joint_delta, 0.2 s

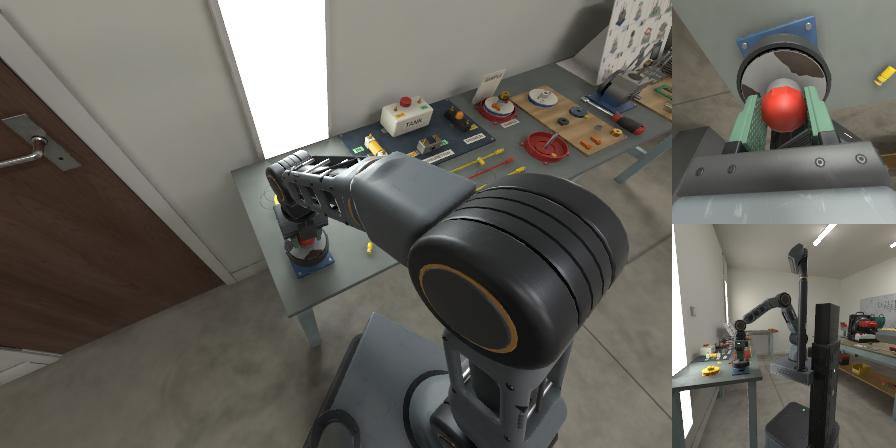R joints -66 21 106 0 54 -164, 237 399 103, 0 0 -100, 76 -65 0, 41. Torso joints 417. Base. Head 27 58. Camera 1 199 631, 47 24 -85, 46 -89 0

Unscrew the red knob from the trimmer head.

R499501499499500497511 B500500500
